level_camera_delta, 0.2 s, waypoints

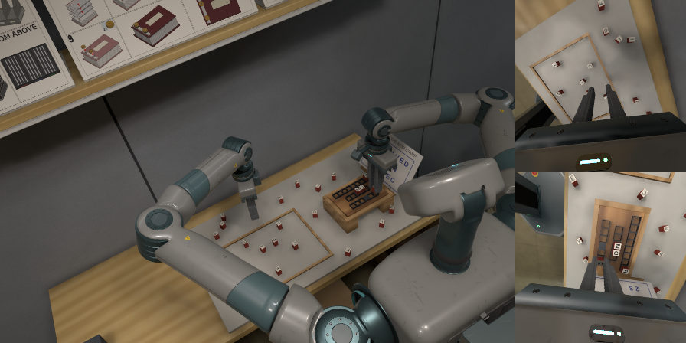R 207 1027 935, 0 100 1, -48 -1 88, 15. L -185 1007 871, 0 100 0, -18 0 98, 27. Base. Camera 1968, -12 69 72, 99 17 0

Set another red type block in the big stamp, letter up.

R500502500500500500494 L500500500 B500500500
